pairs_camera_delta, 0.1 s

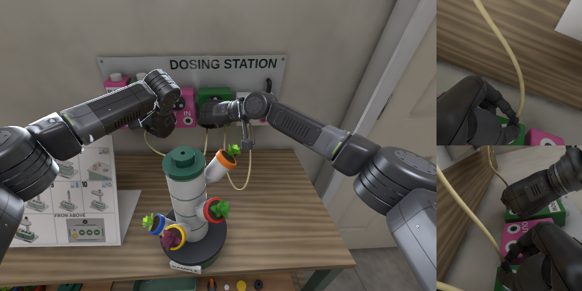R -36 -67 667, -22 18 96, -97 -16 -19, 2, tips 15 35 124, 16 59 125, 7 45 62, -10 43 56, -22 42 50. L -234 -60 660, -73 -4 68, -48 -68 -55, 2, tips 15 -35 124, 16 -59 125, 7 -45 63, -10 -43 56, -22 -42 51. Base. Head 0 33. Camera 549, 0 -79 -61

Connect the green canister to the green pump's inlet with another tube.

R: position x=+1 y=-3 z=+4 rotation rx=-0.6 ry=+0.0 rz=+0.0 grip=-2 thumb thumb_x=+1 thumb_y=+15 thumb_z=-5 index index_x=+2 index_y=-14 index_z=-5 ring ring_x=+0 ring_y=+0 ring_z=+0 little little_x=+1 little_y=-1 little_z=+1 | L: position x=+0 y=-4 z=+4 rotation rx=+0.7 ry=+0.0 rz=+0.0 grip=-2 thumb thumb_x=+1 thumb_y=-14 thumb_z=-4 index index_x=+2 index_y=+16 index_z=-6 middle middle_x=+0 middle_y=+0 middle_z=+0 ring ring_x=+0 ring_y=+0 ring_z=+0 little little_x=+0 little_y=+0 little_z=+0 | base forward=+0 left=+0 turn_left=+0.0 | head pan=+0.1 tilt=-0.2
